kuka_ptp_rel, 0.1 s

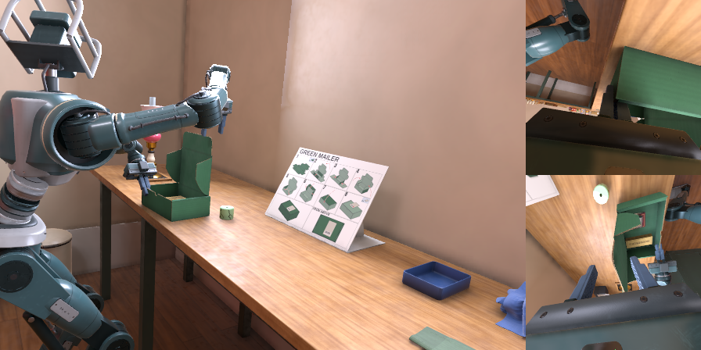R joints 107 27 -80 77 -74 91 -35, 533 -71 1094, 13 32 -94, -99 3 -13, 60. L joints 45 59 -58 119 96 -59 136, 375 111 839, 0 -70 -72, 100 0 -1, 3. Torso joints 321. Base. Camera -254 -1270 1226, 64 74 -19, 76 -64 8

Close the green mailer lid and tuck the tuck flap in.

R: PTP_REL {A1 1.72, A2 -5.70, A3 -2.00, A4 -4.02, A5 -1.71, A6 2.50, A7 0.68}
L: GRIP(0.1)
